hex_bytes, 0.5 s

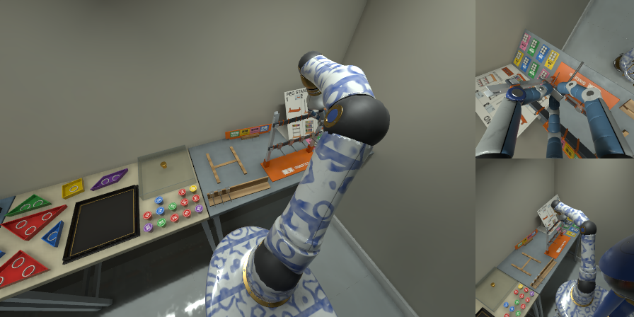R 354 415 598, 51 86 10, -79 51 -34, 11, tips 0 -12 145, 12 6 146, -12 6 145. Base. Head -22 48. Camera 738, 0 74 67, 100 0 0

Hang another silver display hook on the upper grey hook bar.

59B4EC84C8586D3841FFF800800800800800800800800800800800800800800
